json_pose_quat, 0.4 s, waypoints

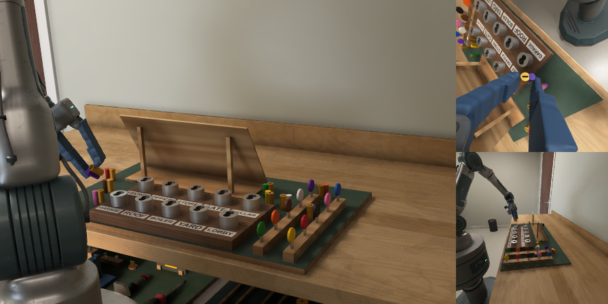R 299 384 100, 39 -38 -84, -59 60 -55, 23. Camera -228 -723 498, 61 74 -30, 76 -65 -5
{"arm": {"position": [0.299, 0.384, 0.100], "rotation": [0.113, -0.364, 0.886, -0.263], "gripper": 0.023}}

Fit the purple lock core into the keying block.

{"arm": {"position": [0.305, 0.367, 0.099], "rotation": [0.012, -0.469, 0.835, -0.288], "gripper": 0.017}}
